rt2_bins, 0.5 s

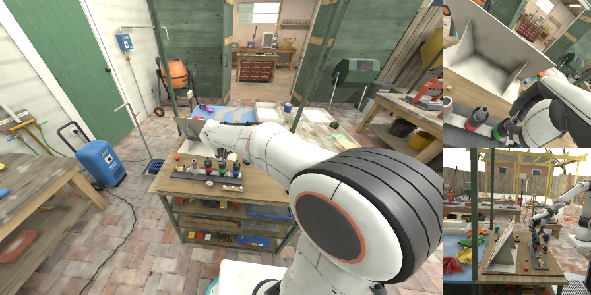R 589 228 165, 2 -2 -100, 98 -22 3, 18, tips 21 48 177, 34 86 178, 9 87 178, -15 61 79, -31 59 72. Base. Head 6 40. Camera 26 167 711, 76 9 -64, 11 -99 0

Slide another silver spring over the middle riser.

0 128 128 120 128 128 128 249 128 127 129 128 128 128 128 128 127 128 128 128 128 128 128 128 128 128 128 128
